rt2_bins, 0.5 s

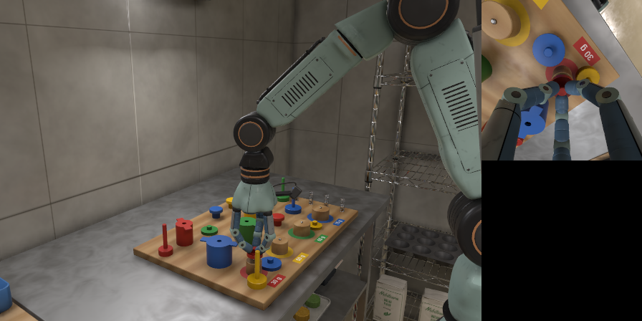R 360 136 86, 0 0 -100, -36 93 0, 9, tips 0 -12 146, 12 7 146, -10 6 146. Base. Camera -92 721 477, 62 -74 -26, -76 -64 0

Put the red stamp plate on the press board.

0 129 129 123 128 128 128 255 128 128 128 128 128 128 128 128 128 128 128 128
